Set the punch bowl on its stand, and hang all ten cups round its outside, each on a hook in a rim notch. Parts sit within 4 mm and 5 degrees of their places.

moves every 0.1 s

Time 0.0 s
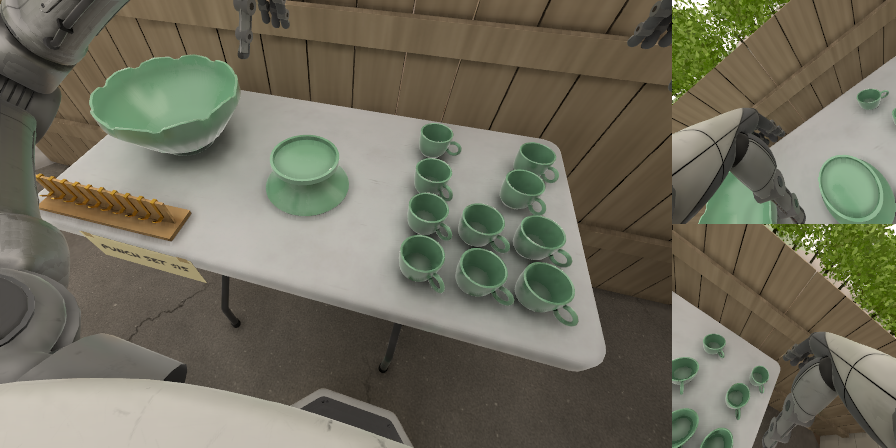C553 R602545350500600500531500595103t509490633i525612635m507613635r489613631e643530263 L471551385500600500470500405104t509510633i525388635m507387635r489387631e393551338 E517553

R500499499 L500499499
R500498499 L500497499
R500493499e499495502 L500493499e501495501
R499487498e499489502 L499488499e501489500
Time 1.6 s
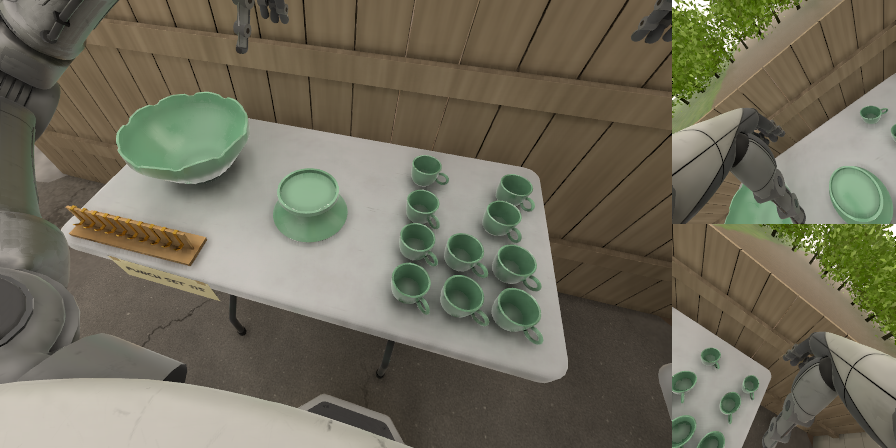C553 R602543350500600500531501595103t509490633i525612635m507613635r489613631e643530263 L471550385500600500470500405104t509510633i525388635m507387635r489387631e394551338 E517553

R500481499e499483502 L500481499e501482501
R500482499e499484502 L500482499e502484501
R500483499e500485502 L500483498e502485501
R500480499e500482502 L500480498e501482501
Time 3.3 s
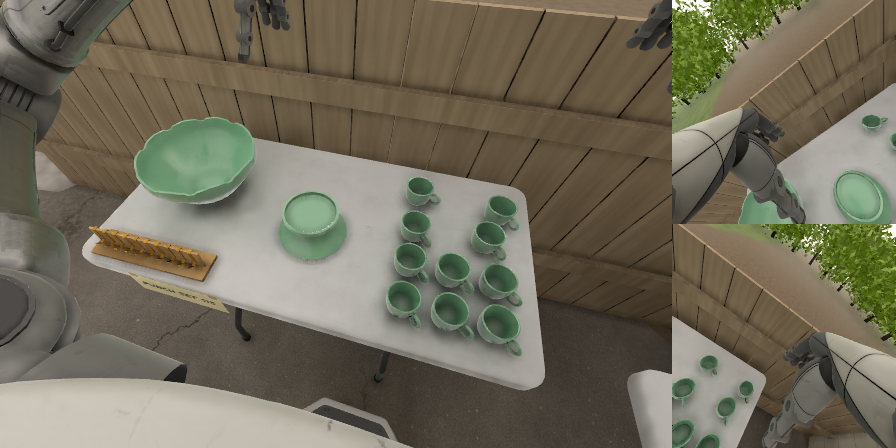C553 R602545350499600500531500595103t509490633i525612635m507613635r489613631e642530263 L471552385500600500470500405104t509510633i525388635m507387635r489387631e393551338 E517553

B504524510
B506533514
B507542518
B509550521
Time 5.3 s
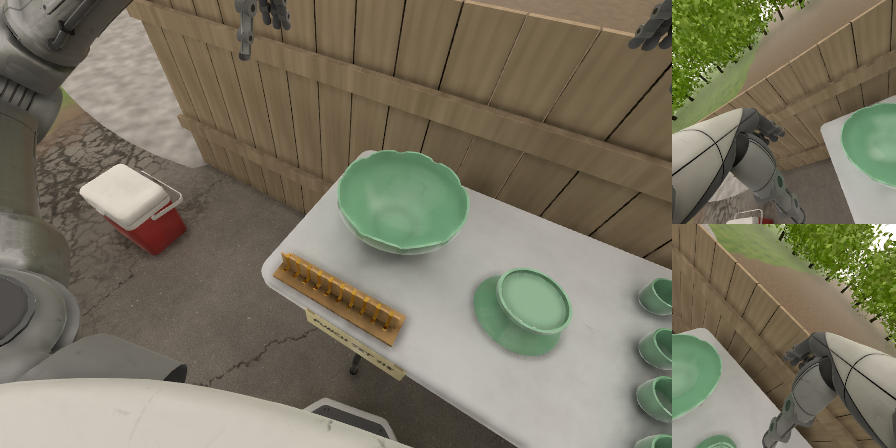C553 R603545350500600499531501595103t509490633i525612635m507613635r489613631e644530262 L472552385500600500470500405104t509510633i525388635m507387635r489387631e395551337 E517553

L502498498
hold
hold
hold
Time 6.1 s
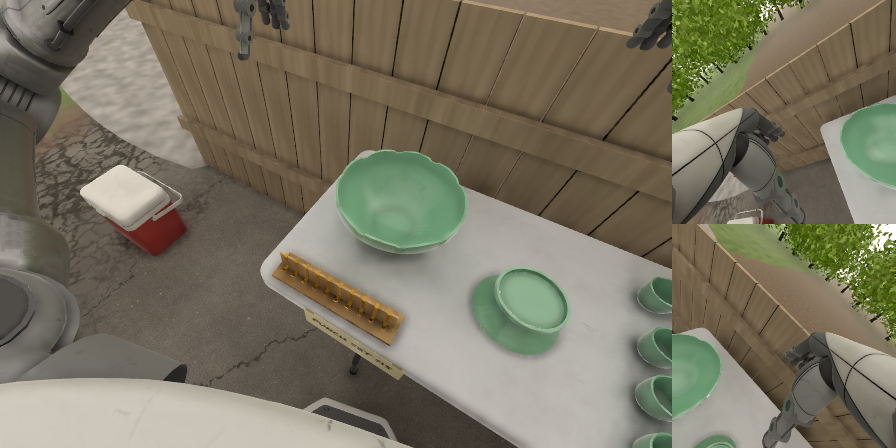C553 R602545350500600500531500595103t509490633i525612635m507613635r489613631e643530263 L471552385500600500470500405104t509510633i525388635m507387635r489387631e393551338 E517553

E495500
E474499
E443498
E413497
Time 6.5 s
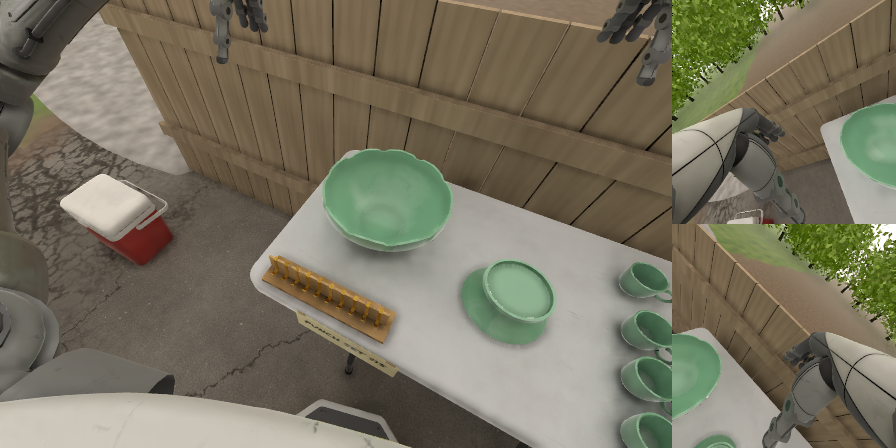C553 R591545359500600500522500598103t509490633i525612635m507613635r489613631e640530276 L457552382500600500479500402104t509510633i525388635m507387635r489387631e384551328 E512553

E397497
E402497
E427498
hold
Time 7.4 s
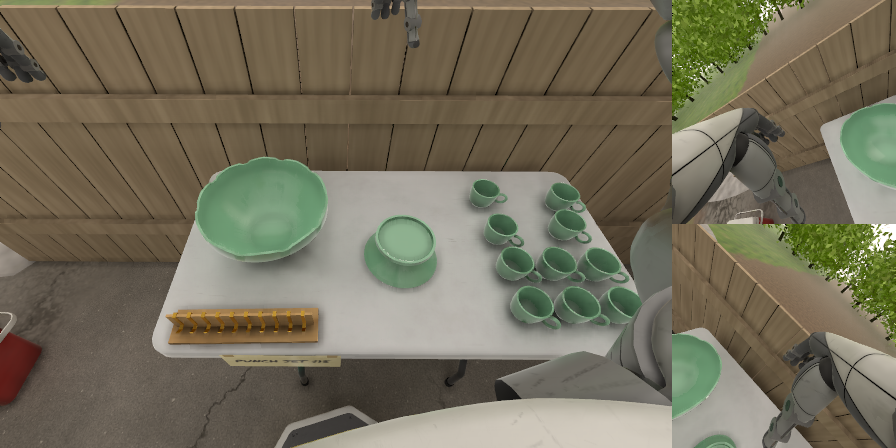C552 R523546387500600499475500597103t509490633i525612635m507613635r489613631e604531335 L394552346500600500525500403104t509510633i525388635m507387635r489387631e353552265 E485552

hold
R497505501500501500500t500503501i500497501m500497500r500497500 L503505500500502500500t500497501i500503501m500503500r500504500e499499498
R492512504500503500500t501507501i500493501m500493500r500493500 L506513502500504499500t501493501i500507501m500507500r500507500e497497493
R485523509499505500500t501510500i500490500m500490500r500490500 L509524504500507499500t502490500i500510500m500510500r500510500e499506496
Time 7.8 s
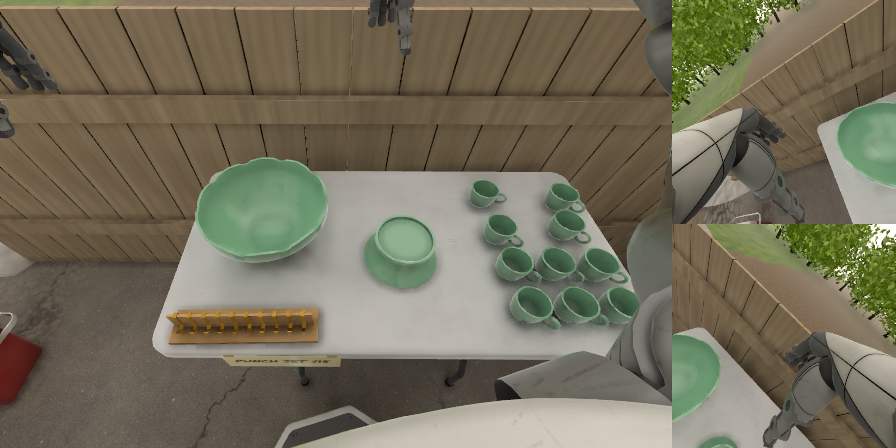C552 R520550388500600499478501598095t509495634i525606636m506608635r489608631e603532336 L395557347501600499521499402096t509505634i525393636m506392635r489392631e352551263 E485552

R479533514499507500500t502510500i500490499m500489500r500489500 L513533506499509499500t502490500i500510500m500511500r500510500e501518500
R474542519499510500500t502509499i500491499m500489500r500490500 L516542509499511498500t501491499i500509499m500511500r500510500
R472546521498511500500t501509500i500491500m500489500r500490500 L518545510499512498500t501491500i500509500m500511500r500510500
R471548520499511500500t502510500i500490500m500489500r500489500 L521547507499513499500t502490500i500510500m500511500r500511500
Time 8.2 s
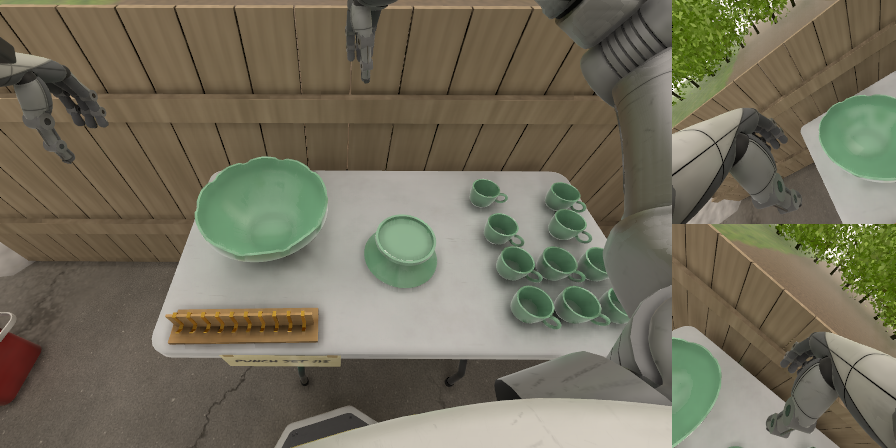C552 R509568397500600496492504600070t512507634i525594635m506594635r489595631e592538342 L403574351502600497504497400071t512493634i525406635m506406635r489405631e353560263 E485552

R471548519499511500500t502510500i500490500m500489500r500489500 L522547505499513499500t502490500i500510500m500511500r500511500e510538505
R472548517500511500500t502511500i500489500m500489500r500489500 L523547503500512499500t502489500i500511500m500511500r500511500
R472548517500512500500t502510500i500495500m500495500r500495500 L524547501500512499500t502490500i500506500m500505500r500505500
R472548516501512500500t500503500i500495500m500495500r500495500 L525547498500512500500t500497500i500505500m500505500r500505500
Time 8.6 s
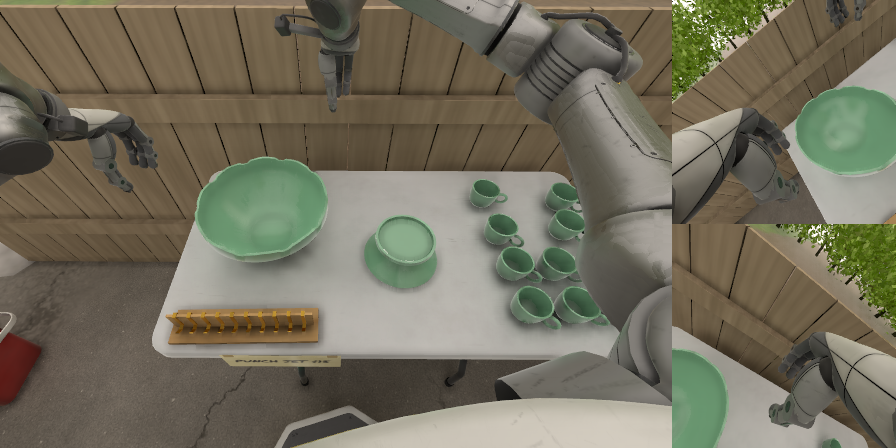C552 R497589405499600494510506599047t514520634i525583635m506583635r489583631e577548347 L413595353502600496485496401047t514480634i525417636m506417635r489416631e357575264 E485552

R472548515501512500500t500502500i500496500r500497500e457526507 L525546496501512500500t500498500i500504500r500503500
R472549514501512499500t500501500i500498500m500499500e456526504 L526545494502512500500t500499500i500502500m500501500
R472551513502513499500t501511498i500494499m500497499e454526501 L527545492502512500500t501489499i500507499m500503499
R472552512503513500500t500501500i500499500m500499500e453526498 L527544489501511500500t500499500i500501500m500501500
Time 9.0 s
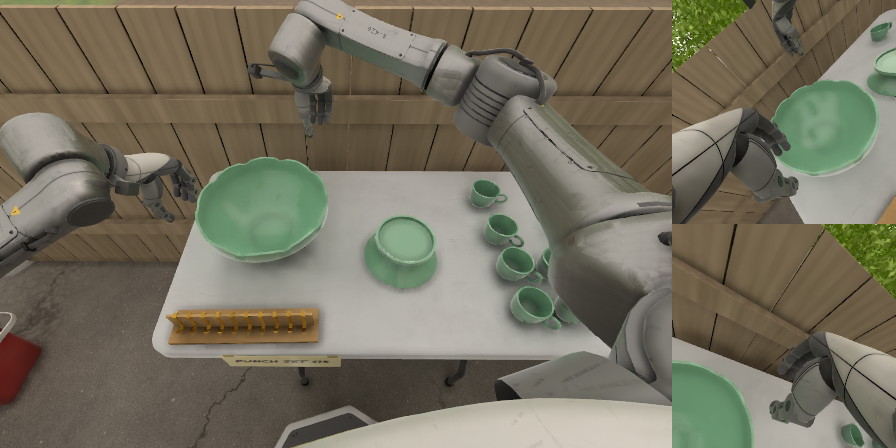C552 R486608411500600495526505597041t514523634i525579635m506580635r489581631e559558349 L422613351501600497470497405041t514477634i525421635m506420635r489419631e361587261 E485552

R473552510503513500500t500504500i500497500m500498500 L526543487502511500500t500496500i500503500m500502500
R476547509504513499500t499496501i500502500m500501500 L524537488502510500500t499504500i500497500m500499500
R479541507504511499500i500502500m500501500 L521531489502508500500i500498500m500499500
R486529504503507500500e463506494 L516523491502506500500
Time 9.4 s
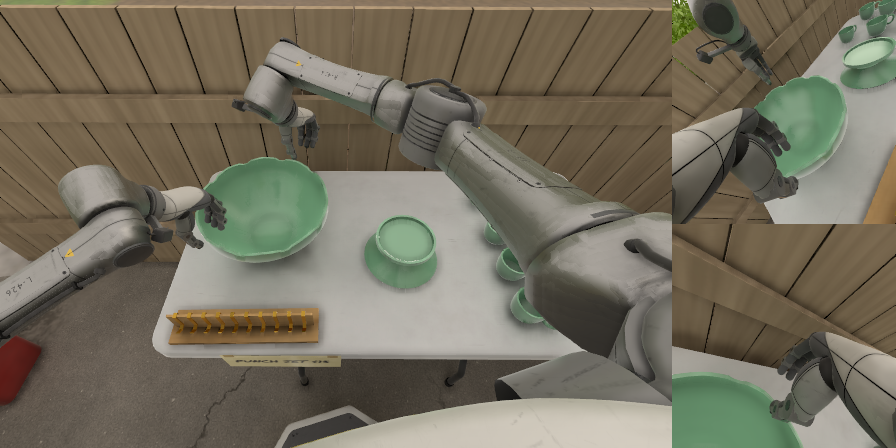C552 R475629415501600498543502590040t514523634i525579635m506580635r489581631e539567347 L432630346500600499456499410040t514477634i525421635m506421635r489419631e365598258 E485552

R493517502502505500500 L510514494501504500500
R498506501 L506506496
R500501499
hold
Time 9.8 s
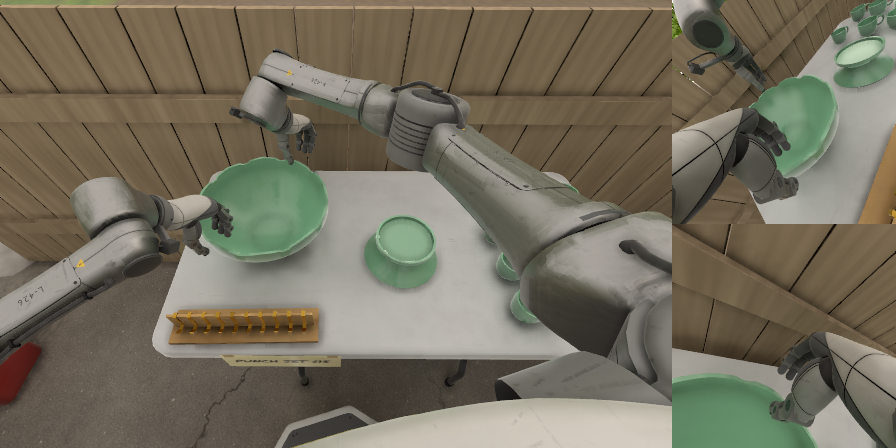C552 R473634416501600500547500588041t514522634i525580635m506580635r489581631e534567346 L435634344500600500453500412042t514478634i525420635m506420635r489419631e366600256 E485552

R501499499
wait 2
R502498498
L502498499
hold
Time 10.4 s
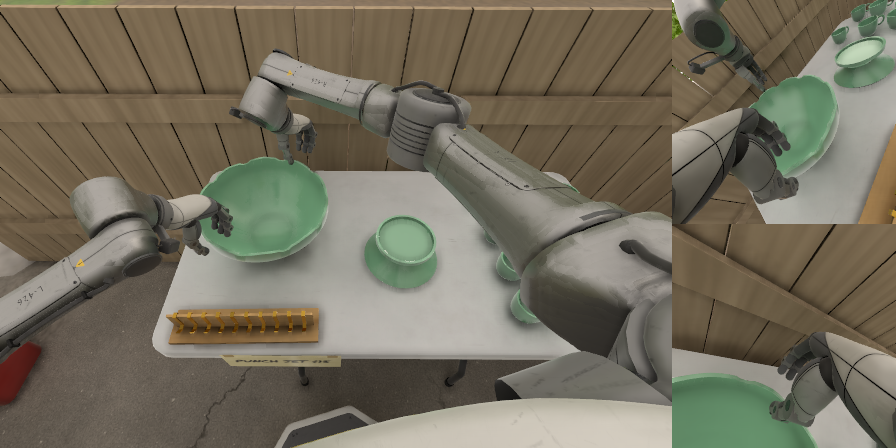C552 R473634416501600500547500588041t514522634i525580635m506580635r489581631e534567346 L435634344501600500453500412042t514478634i525420635m506420635r489419631e366600256 E485552

hold
R501498499
hold
R501500499t500503500i500497500m500497500r500496500 L501501499t500498500i500503500m500503500r500504500
R502504499t501505500i500496500m500495500r500495500 L501504500t501496501i500505500m500505500r500505500
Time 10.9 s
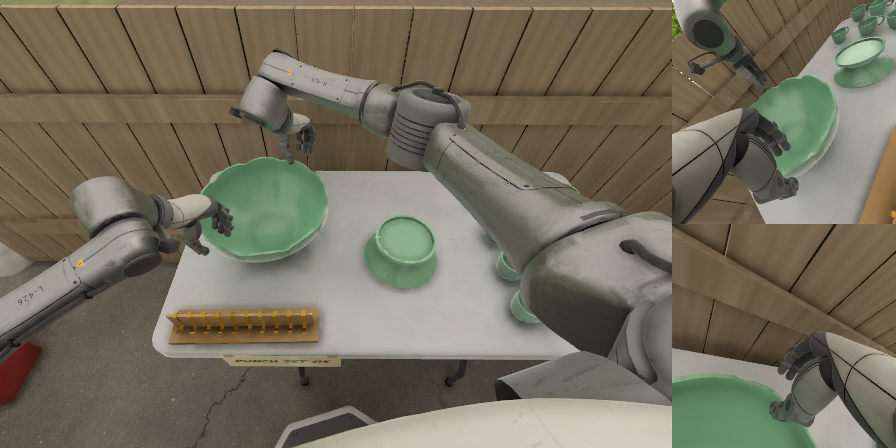C552 R473634416501600500547500588041t514522634i525580635m506580635r489580631e534567346 L435634344501600500453500412042t514478634i525420635m506420635r489419631e366600256 E485552

R502509500501500501500i500496500r500495500 L501509501500500501500r500505500
R502514501t501504500i500496500m500495500r500495500 L501514501t501496500i500505500m500505500r500505500
R502517500t500503500i500496500m500495500r500495500 L501517501t501495500i500505500m500504500r500505500
R502517499t500503500i500496500m500495500r500495500e490504497 L501517500i500505500m500505500r500505500
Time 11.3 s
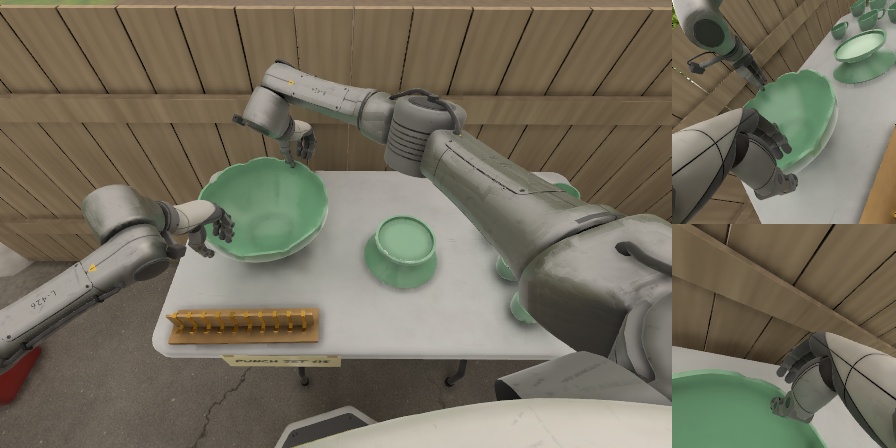C552 R473640417500600500547500588029t515528634i525574635m506573635r489573631e533570345 L435640345500600500453500412029t515473634i525428635m506427635r489427631e368603256 E485552

R502514499t500503500i500496500m500495500r500495500e491503497 L501515499t501496500i500505500m500505500r500505500
R502509499t501503500i500496500m500495500r500495500e491502498 L501511499t501496500i500505500m500505500r500505500
R501506498t501504500i500496500m500495500r500495500e492502498 L501506499t501496500i500505500m500505500r500505500
Ri500496500m500495500r500495500e494502498 Lt501496500i500505500m500505500r500505500
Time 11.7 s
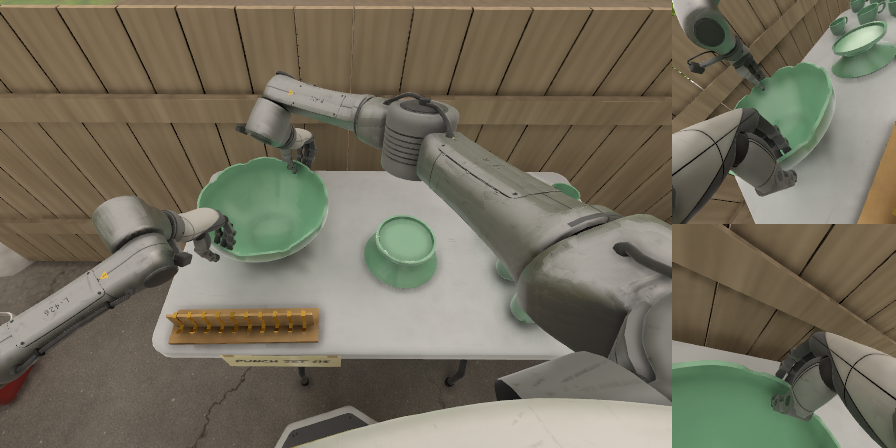C552 R473645417500600500547500588020t515532634i525569635m506566635r489567631e531570344 L435645345500600500453500412018t516468634i525434635m506433635r489433631e369605254 E485552

Rt501504500i500496500m500495500r500495500 Lt501496500i500505500m500505500r500505500
Rt501504500i500496500m500495500r500495500 Lt501496500i500505500m500505500r500505500
Ri500496500m500495500r500495500 Lt501496500i500505500m500505500r500501500
Rt501504500i500496500m500495500r500495500 Lt501496500i500502500m500505500
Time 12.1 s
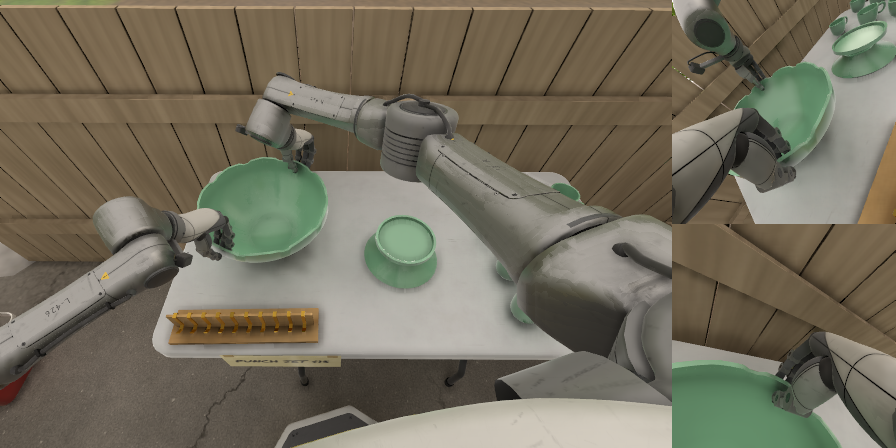C552 R473645417500600500547500588009t516536634i525564635m506560635r489560632e531570344 L435646345500600500453500412008t516463634i525439636m506439636r489437632e369606254 E485552

Ri500496500m500495500r500495500 Lt501496500i500500499m500500499
Rt501504500i500495500m500496500 Lt501496500m500499499
Rt500502500i500495500m500500499 Lt500499500i500502499m500502499r500501500
Rt500499500i500495500m500500499 Lt501490496i499509497m500507498r500503499
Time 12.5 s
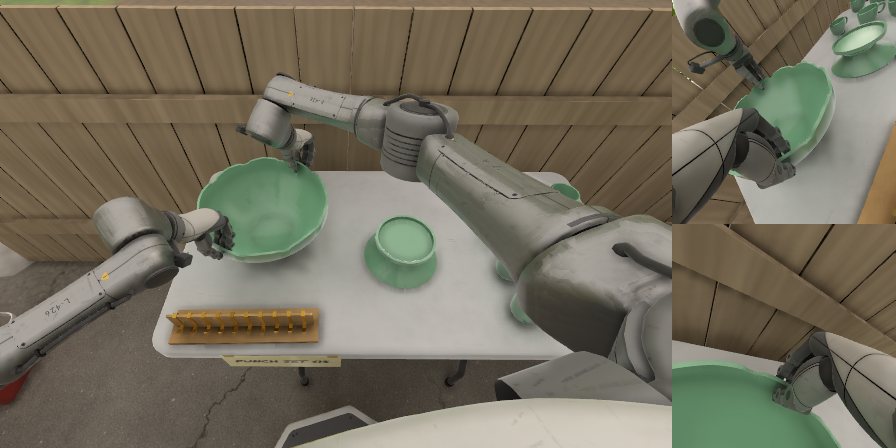C552 R473645417500600500547500588003t517539634i525558635m506557636r489556632e531570344 L435646345500600500453500412005t517460634i525439635m506438635r489437632e369606254 E485552

Rt500505499i499498499m500496499r500497500 Lt502480492i497515495m500510497r500504498
Rt502517494i498493496m500493497r500496500 Lt503473487i496518493m499511495r500506498
Rt503528489i497488494m499491496 Lt503473488i497516494r500504498
Rt503530487i498487494m499491495r500494497 Lt503473488
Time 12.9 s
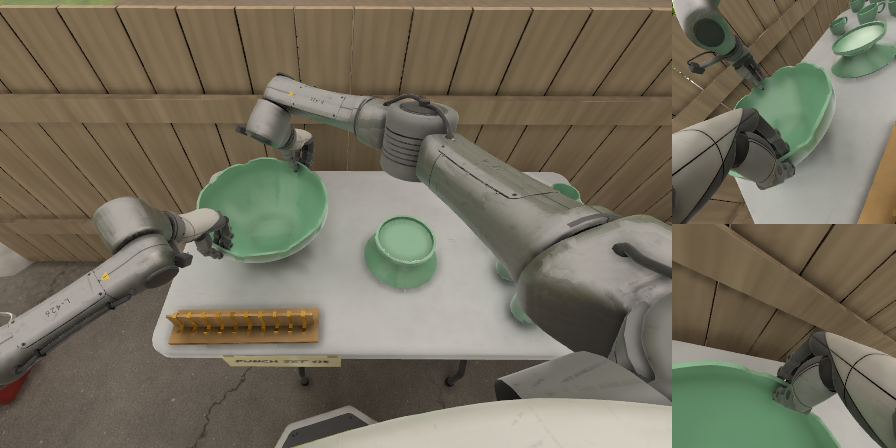C552 R473645417500600500547500588000t517540634i524556634m507556635r489554633e531570344 L435646345500600500453500412001t517459634i524442635m506441635r489439631e369606254 E485552

R501499499500501500500t503529487r500493497 Lt503473488
R502499499t503528487m500490495 Lt502473488r500503499
Rt503528487 Lt502473488
Rt503528487 Lt502473488
Rt503528488 Lt502473488
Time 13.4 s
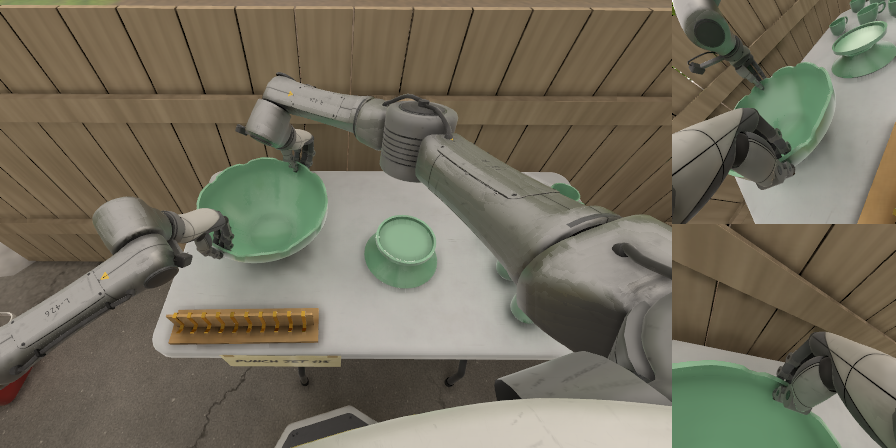C552 R473646417500600500547500588000t517540634i525556634m507556635r488554632e531570344 L435646345500600500453500412001t517459634i525442635m506441635r489438631e369606254 E485552

R502498499t503528488 L501498499t502473488
R502495499t503529488i497489495 L501496499t502473488
R502491499t503529487 L501492499t502473488
R502485499t503529487 L502486499t502473488
R504478499t503529487 L504478499501501500500t502473488
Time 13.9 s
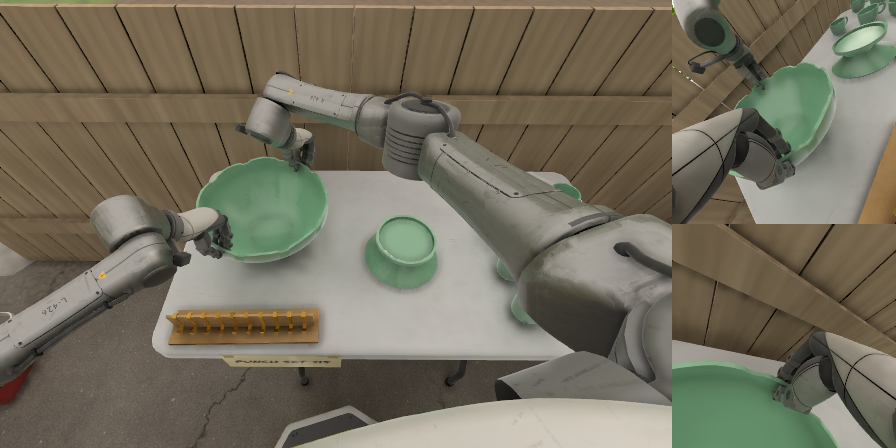C552 R474644416500600500547500588000t517540634i524556634m507556636r488554632e532569344 L435644344500600499453499412002t517459634i525442636m506441636r489438631e369605253 E485552

R508471497t503529487 L508472497t502473488
R515464495t503529487 L514467495t502473488
R521464494500501501500t503529487 L520467495500501501500t502473488i496516493
R528467494500502501500t502529487 L526469495t502473488
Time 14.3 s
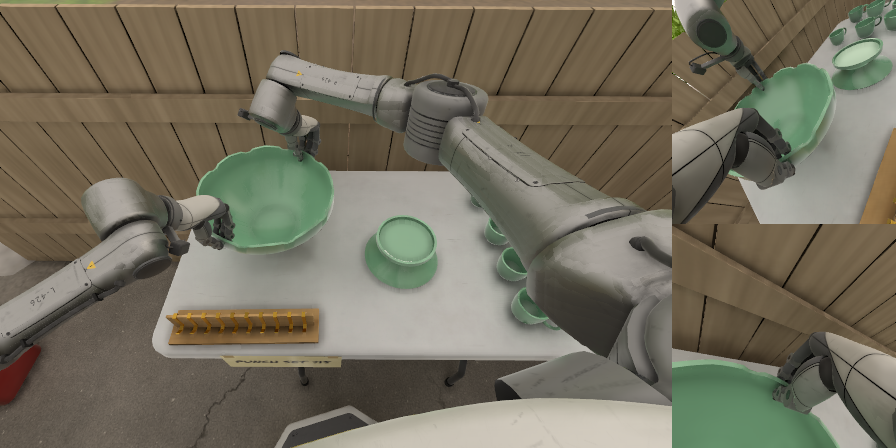C552 R479633415500600501547499588000t517540634i524556634m507556636r488554632e542564347 L440633344500600500452500412002t517459634i525442636m506441635r489438631e369601258 E485552

R534470492t502528487 L531472494500502500500t502473488
R539471491500502500500t502528487e539493503 L535473493500502500500t502473488
R542471490499503500500t502528487e539492501 L537473492t502473488
R543473489499503500500t502528487e540488499 L539474492500502500500t502473488
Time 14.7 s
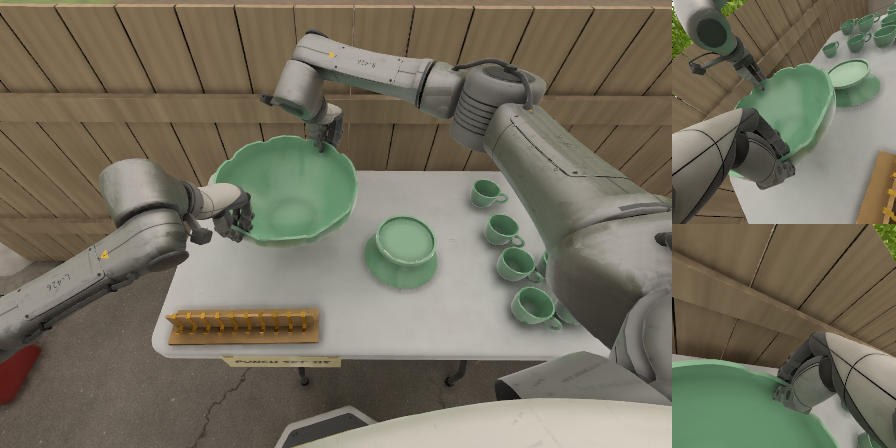C552 R492625412500600501549499587000t517540634i524556634m507556636r488554632e560560348 L452624342500600500450500413002t517459634i523442635m506441635r489439631e374601268 E485552

R544474489t502528487i499489495r500493496e541487497 L540477491t501473488
R546479488500502500500t502528487e540489495 L541481491500502500500t501473488i499515493m500509496
R547482488500503500500t502528487 L542484491500502500500t501473488
R548486488499503500500t502528487 L543488491500502500500t501473487
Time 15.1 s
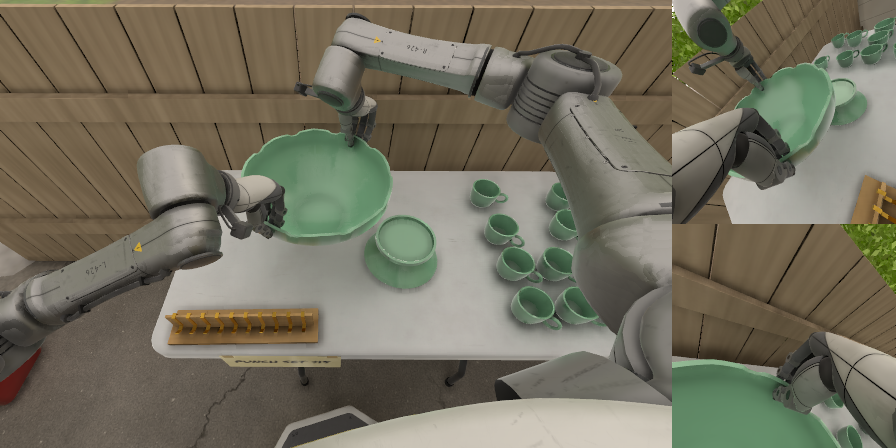C552 R514617407500600501552499585000t517540634i525556634m507556636r488553632e579555345 L471616338500600500447500415002t517459634i523442635m506441636r489439631e385601281 E485552

R550490487499503500500t502528488i498490496r501492496 L544492491500502500500t501473487
R551494487500503500500t502528488m499489494 L545495491500502500500t501473487
R551495487500503500500t502528488 L546497490500502500500t501473487
R551495486499503500500t502528487m498489494 L546497489501502500500t501472488
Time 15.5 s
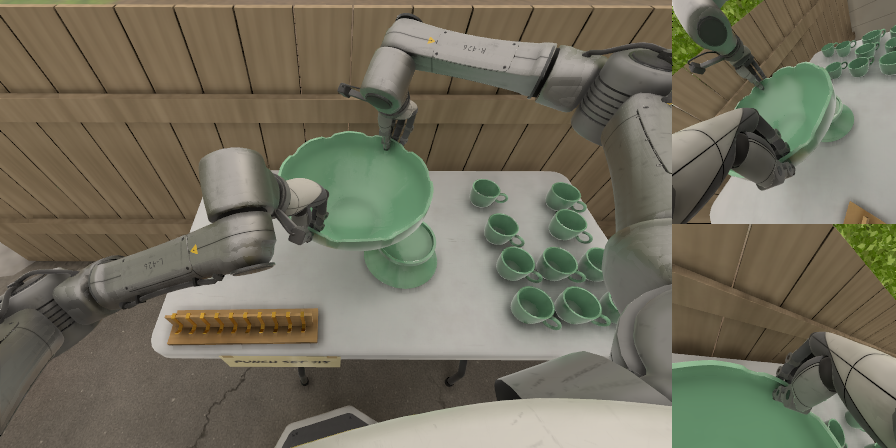C552 R535616402499600501555500583000t517540634i525556635m508556636r488553632e598551338 L490616335499600500445499417002t517459634i523442635m506441636r489439631e400603291 E485552

R550495486499503500500t502528488 L545497489501503500500t501472488
R548496487500503500500t502528488 L543497490t500472488
R546496488t502528487 L541497491500502499500t500472487e533498514
R539495489500502499500t502528487m500490494 L535496492500502499500t500472487i499514494e524488516
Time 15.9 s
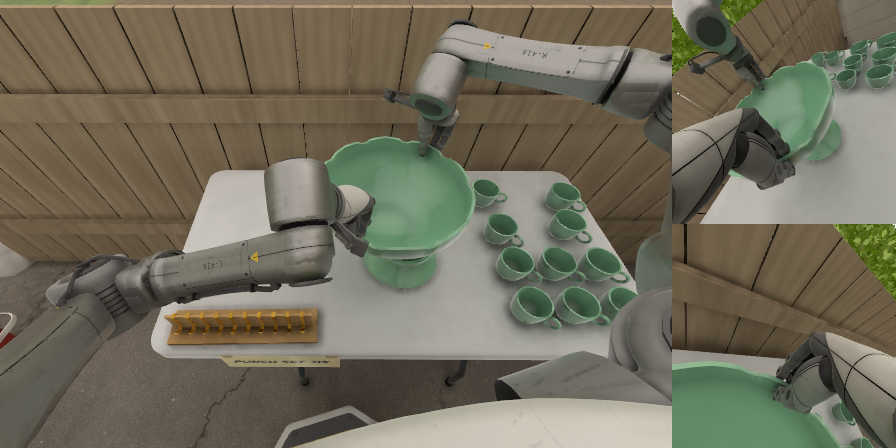C552 R556617398499600501558500582000t517540634i525556635m506556636r488553632e614548328 L509617332499600500442500419002t517459634i523442635m506441636r489439631e415604297 E485552

R531495490t502528487 L528496493t500472487e517485516
R522495492500502500500t502528487 L520496494500501499500t500472487e514491510
R514495495t502528488m498489494 L512496496t500472487e511497505
R507494496t502528488 L506495497t500472487i497513494e507498503
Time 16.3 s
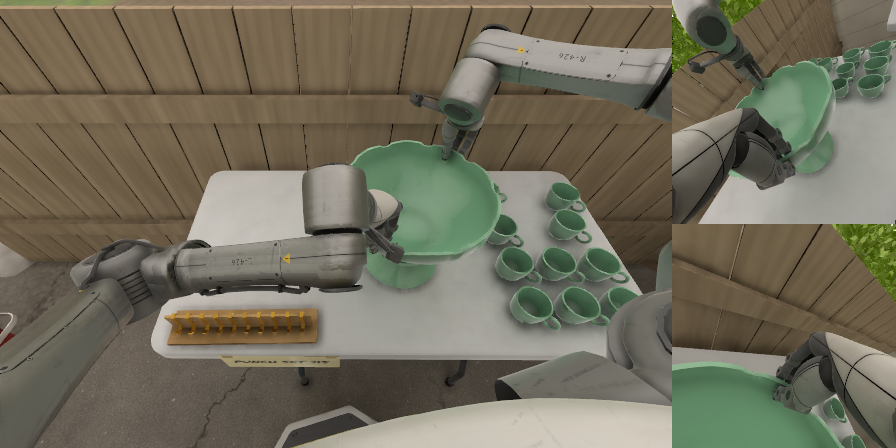C552 R567617395499600501559500581000t517540634i525556635m507556635r488553632e620545321 L519617330500600500441500420002t517459634i526442635m506441636r489439631e422601301 E485552

Rt502528488 Lt500472487e503498502
Rt502528487m500490494 Lt500472487
Rt502528488 Lt500472487
Rt502528487 Lt500472487
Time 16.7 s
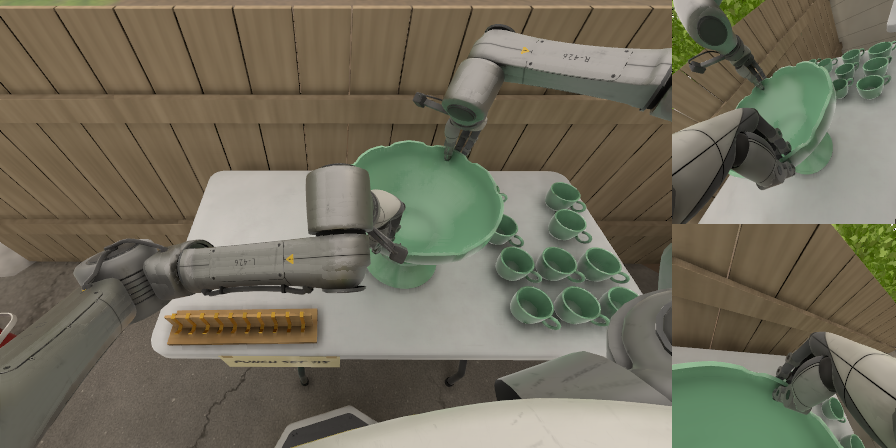C552 R568617395499600501559500581000t517540634i525556635m506556635r488553632e621545321 L520617330500600500441500420002t517459634i526442635m506441636r489439631e422601301 E485552

R499495498t501528487 L500496497t500472487
R499497497t501528487 L499498497501501501500t500472487
R499501497t501528488 L499501497t500472487
R498503497500501501500t501528488 L499504497501500501500t500473487m500509495
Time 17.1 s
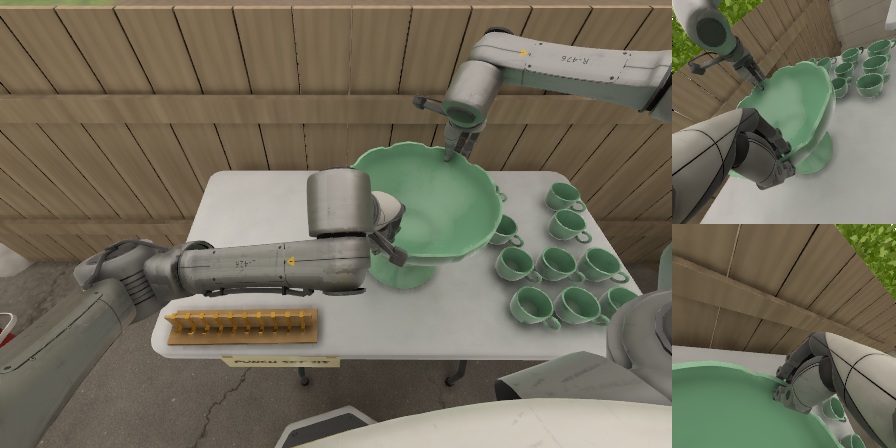C552 R568618395499600501559500581000t517540634i525556635m506556635r488553632e621546321 L520618330499600501440500420002t517459634i526442635m506441636r489439631e422601301 E485552

R498504497t501528488 L499505497t500473487
R498504497501500501500t501528487 L499504498t500472487m499509495
R499503498t501528487 L499504498t500472487
R499502498t501528487 L499504498t500472487
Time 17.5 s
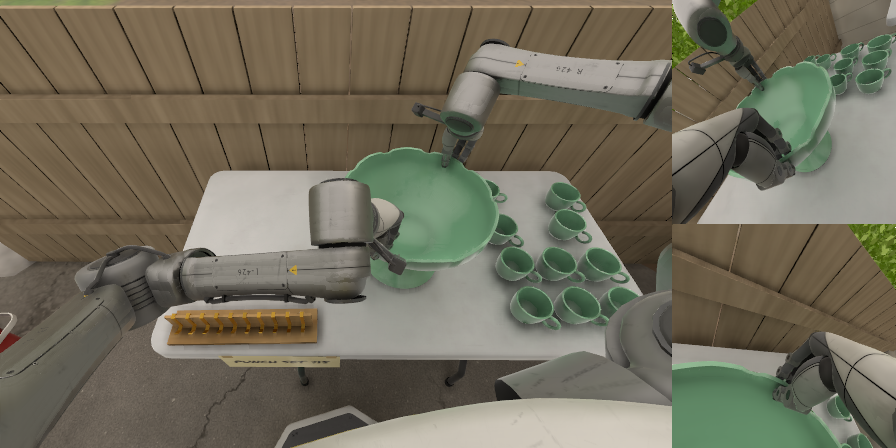C552 R568623395498600501559500581000t517540634i525556635m506556635r488553632e621548321 L519623329499600501440500420002t517459634i526442635m506441636r489439631e422603300 E485552

R499501497t501528487r501492496 L499502498t500472487
R499500497t501528488 L499501498t500472487
R499499498t501528487m499489494 L499500497t500472487
R499497498t501528487 Lt500472487
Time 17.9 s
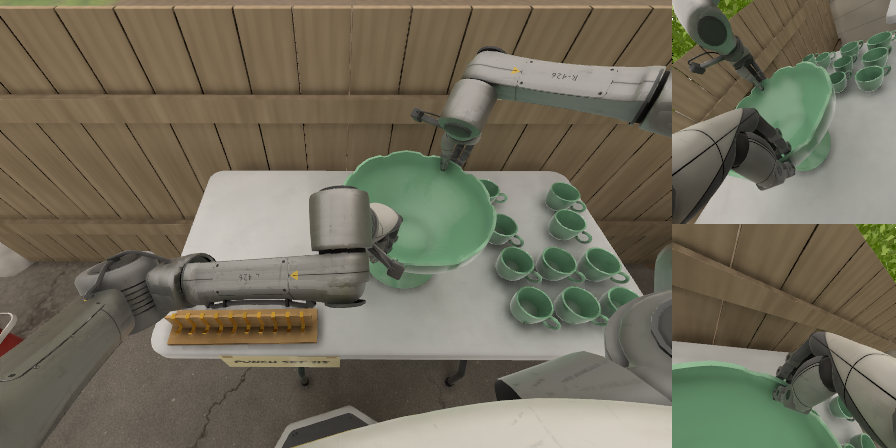C552 R568625395498600501559500581000t517540634i525556635m506556635r489553632e621549321 L519625329499600501440500420002t517459634i526442635m506441636r489439631e421604299 E485552

R499497498t501528488i497491496 L499498498500500501500t500472487
Rt501528488m501490495 Lt500472487
Rt501528488 Lt500472487
Rt501528488 Lt500472487
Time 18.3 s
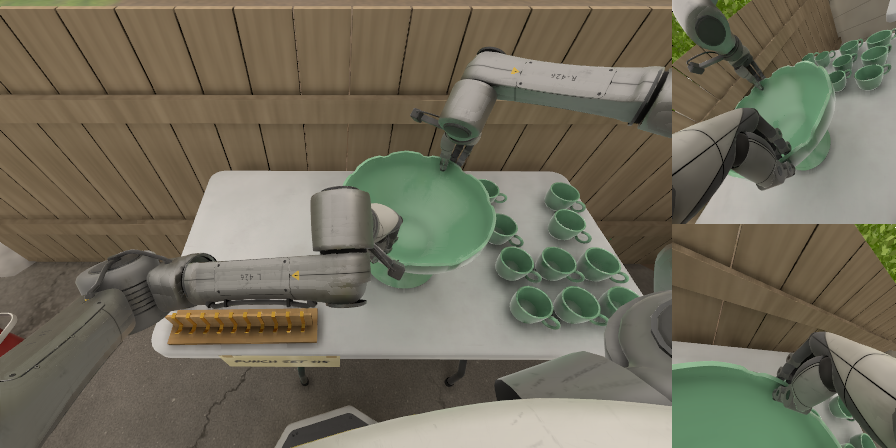C552 R568625395498600501559500581000t517540634i524556635m507555635r489553632e621549322 L519625330498600501440500420002t517459634i526442635m506441636r489439631e422604299 E485552

Rt501529487m499490494 Lt500472487
R499498498t501529487 Lt500472487
R499498498t501529487m498489494 L500498498t500472487
R499499498t501528487 L499499498t500472487
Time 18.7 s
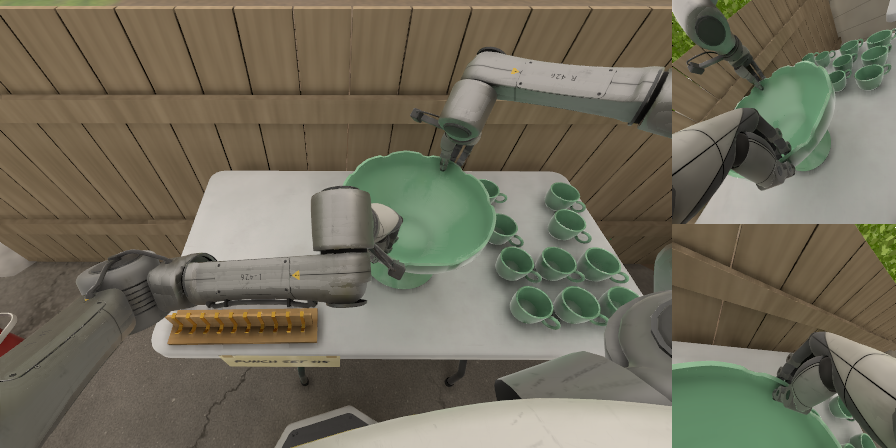C552 R568625395498600501559500581000t517540634i524556635m508555635r489553632e621549322 L520625330498600501440500420001t517459634i526442635m506441635r489439631e422604299 E485552

R499500498t501528487 L499500498t500472487r500502500
Rt501528487 Lt499472487
Rt501528487 Lt499472487
Rt501528487 Lt499472487r500503499
Rt501528487i499492496 Lt499472487
R500500499500501500500t501528487 Lt499472487
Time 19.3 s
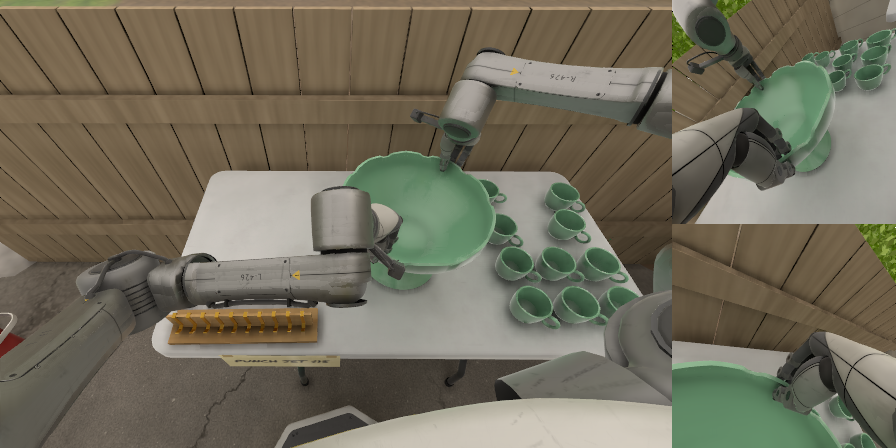C552 R568626395498600501559500581000t517540634i525556634m507555635r489553631e621549322 L520626330498600501440500420001t517459634i526442635m506442635r489439631e422604300 E485552

R500504499t500525490i499493497m499491495r500493496 L500503499t499475490i497512495m500508496
Rt500512496i499497499m499496498r500497499 L500504499t499488496i499506498m500504498r500501500
R499504499t500501500i499500500m500501500r500501500 Lt500500499i500499500m500499500r500499500
Rt500499500i499501500 L499504500t500501500
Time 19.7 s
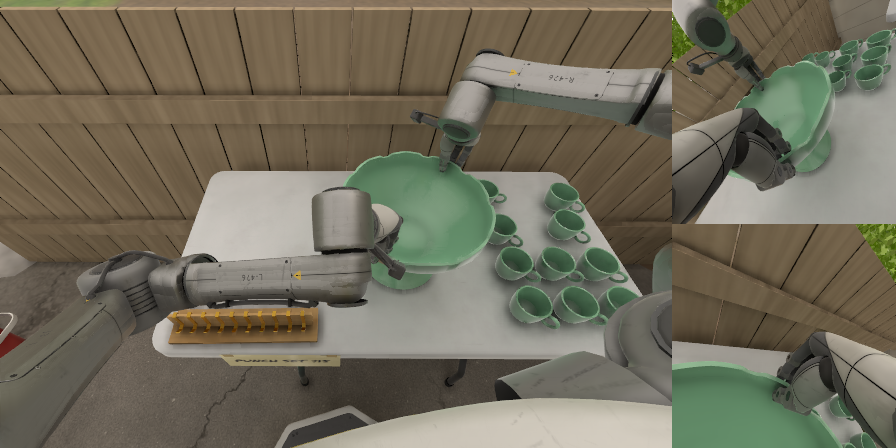C552 R568626396498600501559500581002t516538634i524556634m507556635r489554632e621550323 L520626330498600501440500420004t517461634i526441635m506441635r489439631e422605300 E485552

Ri500501500m500501500r500501500 Li500499500m500499500r500499500
R500501498t500500499i500501500m500501500r500501500 L499501499t500499500i500499500m500499500r500498500
Rt500499499i500502500m500502500r500502500 Lt500500499i500498500m500498500r500497500
Rt499496499i500506500m500506500r500506500 Lt499504499i500493500m500493500r500494500
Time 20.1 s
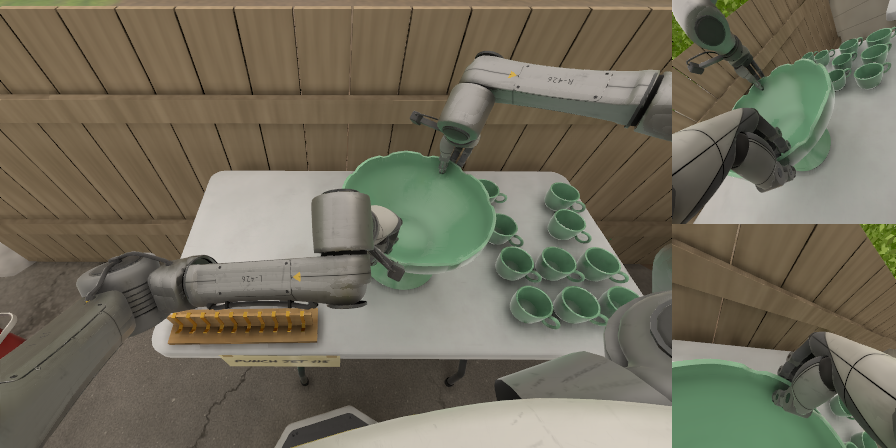C552 R568627395498600501560500580005t516536633i524558634m507558635r489555631e621550322 L520627330498600501440499420007t516463634i526439635m506439635r489436631e422605299 E485552

Rt499492500i500510501m500512500r500511500 Lt499509500i500490500m500490500r500492500
R499497499t498490501i501513501m500512500r500515500 L499496499t498511500i500488500m500488500r500490500
R499494499t498490501i501513501m499513501r500516500 L499492499t498510500i500489500m500490500r500491500
R499489499t499494500r500512500 L499484498t499505500
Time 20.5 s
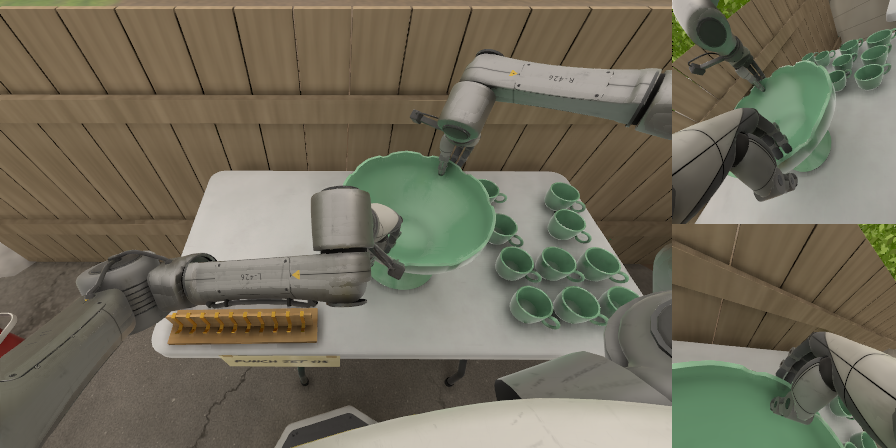C552 R568626395498600501560500580031t514525634i525573635m507573635r489573631e620550322 L519625330498600501440499420033t515474634i526426635m506426635r489425631e422604299 E485552

R499486498t500498500r500506500 L499477498i499497500m500497500
R499482498m500502500 L498473500500502500500e498478515
R500479498 L497472501500505500500e490466520
R500477498t500501500 L493474504499510500500e484466516
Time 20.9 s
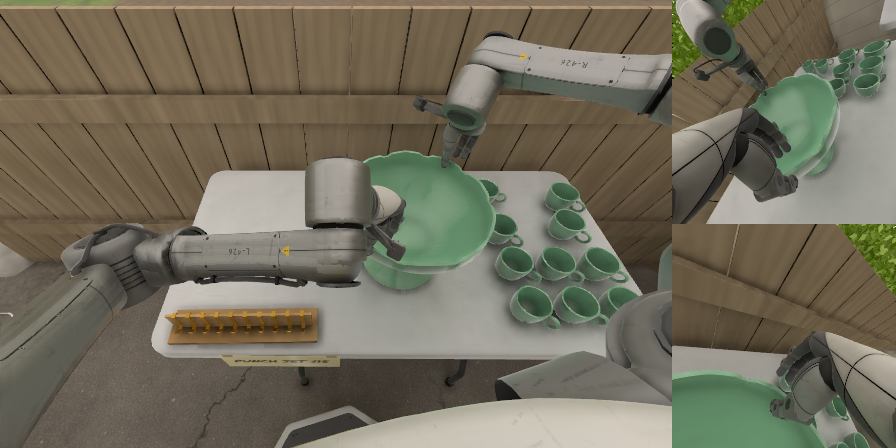C552 R568618395498600501560500580035t514525634i525576636m506576636r489577631e621546321 L519614331498600501436499423035t514475634i525424635m506424635r489423631e421595305 E485552

R499475497 L489479505498516501500e480472510
R500471494 L485482504498521501500
R502469490 L482483501498524500500
R502469488 L479480496499525499500
